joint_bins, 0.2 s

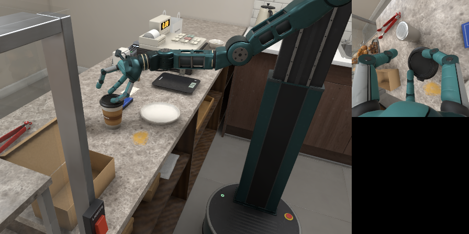R joints 74 42 43 89 -24 90, 360 -652 151, 46 -54 -70, -45 54 -71, 62, tips 0 -41 152, 33 19 152, -34 19 152. Torso joints 811. Camera 1123 -138 629, -80 -26 -54, -35 93 7

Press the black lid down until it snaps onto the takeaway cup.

128 116 169 65 125 197 161 128 121 128 137 134 127 119 133 128 128
